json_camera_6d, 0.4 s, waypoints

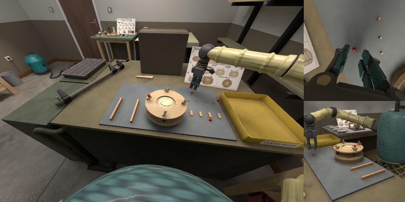R 315 -116 746, -1 72 69, -62 54 -57, 36. Camera 517, 0 -73 -69
{"arm": {"position": [0.315, -0.116, 0.746], "rotation": [0.782, 0.435, -0.446, -0.623, 0.537, -0.569], "gripper": 0.036}}

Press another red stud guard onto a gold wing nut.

{"arm": {"position": [0.317, -0.109, 0.753], "rotation": [0.783, 0.435, -0.445, -0.622, 0.542, -0.564], "gripper": 0.036}}
